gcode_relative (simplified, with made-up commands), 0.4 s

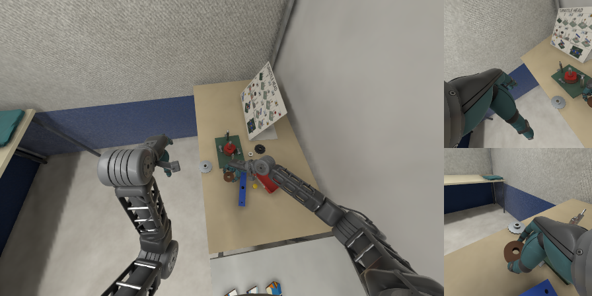R 441 -80 77, -28 39 -88, 81 59 0, 31, tips 15 14 124, 15 75 125, 6 44 63, -10 43 56. L 451 140 380, 0 0 -100, -100 0 0, 96, tips 15 12 123, 21 -106 124, 4 -106 125, -13 -107 122. Base. Head -9 63. Camera 222 -9 847, 45 -7 -89, -15 -99 0

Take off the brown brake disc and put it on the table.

T1 G91 G1 X-2.4 Y0.1 Z-44.8 A0.1 B0.2 C0.1 S15.5
